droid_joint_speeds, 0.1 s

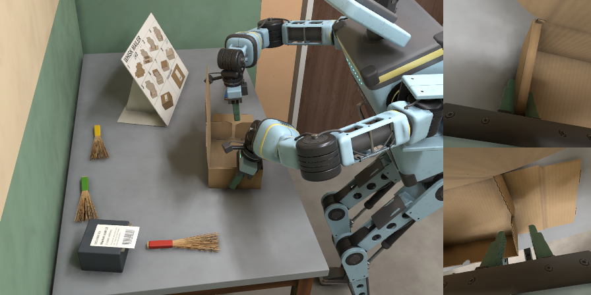R joints 104 34 -77 97 -94 98 -114, 497 -157 104, -14 3 -99, -7 -100 -2, 42. L joints 117 30 -113 107 57 -63 84, 534 115 21, 39 -3 -92, -10 -100 -1, 9. Torso joints 384. Base. Camera 691 1309 1062, -8 -80 -60, -100 8 2

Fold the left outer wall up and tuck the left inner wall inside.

[-0.04, 0.56, 0.10, 0.32, -0.15, -0.16, -0.28, 0.52, 0.00, 0.00, 0.00, 0.00, 0.00, 0.00, 0.00, 0.93, 0.000, 0.000, 0.000, 0.00]
